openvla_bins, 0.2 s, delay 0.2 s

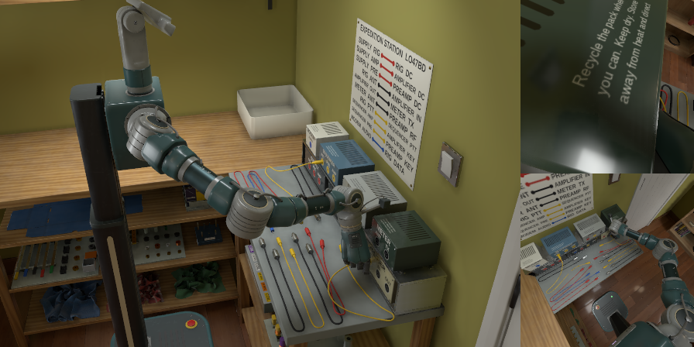R 300 262 1509, 19 57 80, 9 80 -59, 7, tips 15 32 106, 18 62 107, 7 45 63, -11 43 57, -22 42 52. Base. Camera 1031, -1 -86 -51

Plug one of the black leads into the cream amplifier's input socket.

102 118 126 125 102 114 78 127 119 130 127 135 130 128 127 130 127 129 131 128 129 130 128 128 128
